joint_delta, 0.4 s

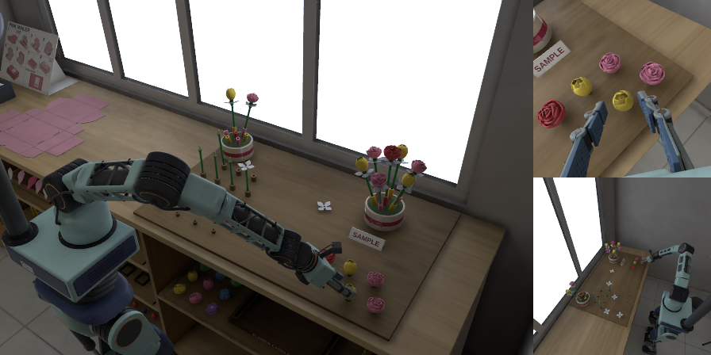R joints 93 61 33 92 -2 5 -49, 363 -589 86, 53 -32 -79, -52 -85 0, 55. Torso joints 431. Base. Camera -507 -971 1152, 65 47 -60, 56 -83 -3

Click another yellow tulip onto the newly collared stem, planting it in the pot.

R470546482460497483502500 B500500500
